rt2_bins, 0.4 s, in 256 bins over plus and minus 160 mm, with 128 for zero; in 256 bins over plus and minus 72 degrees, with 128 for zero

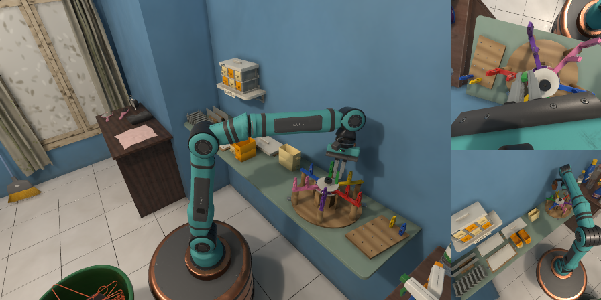R 673 39 1050, -12 -32 -94, -94 35 0, 9. Base. Camera 455 -783 1718, -22 81 -55, 98 19 -11

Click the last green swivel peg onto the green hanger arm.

0 128 182 143 128 127 192 255 128 128 128
